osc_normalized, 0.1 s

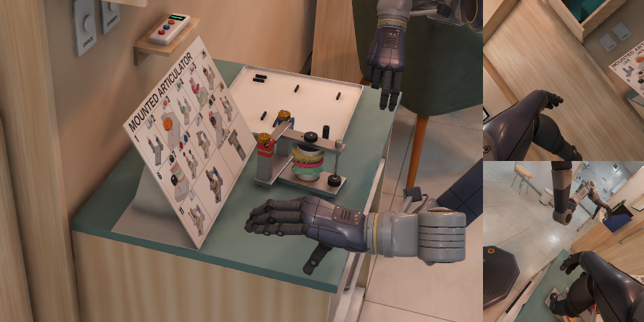R 283 -161 231, 2 3 -100, 20 98 3, 60, tips 15 9 125, 24 84 126, 6 84 126, -10 40 66, -21 40 59. L 532 386 278, 65 -17 -74, -72 19 -67, 96, tips 15 12 123, 21 -106 124, 4 -106 125, -13 -107 122, -28 -104 102. Base. Camera 618 1324 1054, -2 -83 -56, -100 0 3

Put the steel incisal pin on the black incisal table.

done
